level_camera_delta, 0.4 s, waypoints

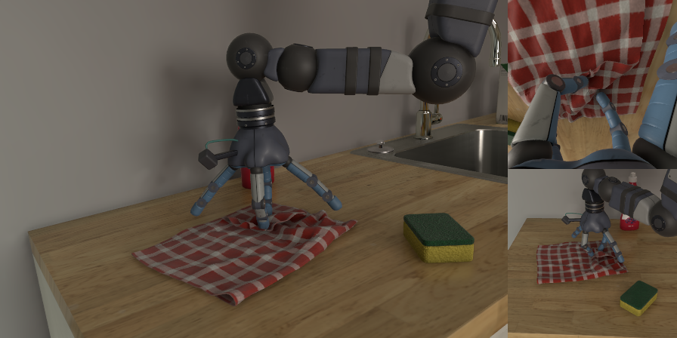R 1 257 661, 3 100 -1, 14 0 99, 25, tips 0 -20 147, 115 0 129, 0 20 146, -115 0 129. Base. Camera 276, -2 26 97, 100 7 0

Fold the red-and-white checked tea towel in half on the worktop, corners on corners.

R500500500500500500486t500508500i500500500m500493500r500500501 B500500500
